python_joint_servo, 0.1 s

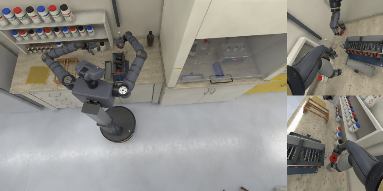R joints 104 18 -119 63 -35 51 121, 632 -35 297, 0 0 -100, 15 99 0, 21, tips 15 28 124, 24 65 126, 6 63 125, -10 43 56, -22 42 51. L joints 90 59 -73 126 77 -74 39, 471 160 384, 0 0 -100, -87 50 0, 46, tips 15 -16 124, 24 -77 126, 7 -77 125, -10 -40 66, -21 -39 60. Torso joints 909. Base. Camera -382 -475 1690, 35 7 -93, 18 -98 -1
right.servo_j([1.808, 0.317, -2.075, 1.095, -0.605, 0.894, 2.120])
right.gripper.move(0.021)
right.move_thumb(0.015, 0.028, 0.124)
right.move_index(0.024, 0.065, 0.126)
right.move_middle(0.006, 0.063, 0.125)
right.move_ring(-0.010, 0.043, 0.056)
right.move_little(-0.022, 0.042, 0.051)
left.servo_j([1.565, 1.025, -1.277, 2.197, 1.343, -1.296, 0.679])
left.gripper.move(0.046)
left.move_thumb(0.015, -0.016, 0.124)
left.move_index(0.024, -0.077, 0.126)
left.move_middle(0.007, -0.077, 0.125)
left.move_ring(-0.010, -0.040, 0.066)
left.move_little(-0.021, -0.039, 0.060)
torso.move(0.909)
base.move(0.000, 0.000, 0.000)

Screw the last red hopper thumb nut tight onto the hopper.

right.servo_j([1.720, 0.202, -1.996, 0.901, -0.582, 1.061, 1.917])
right.gripper.move(0.007)
right.move_thumb(0.017, 0.040, 0.121)
right.move_index(0.022, 0.056, 0.123)
right.move_middle(0.006, 0.059, 0.123)
left.servo_j([1.566, 1.024, -1.277, 2.199, 1.343, -1.297, 0.682])
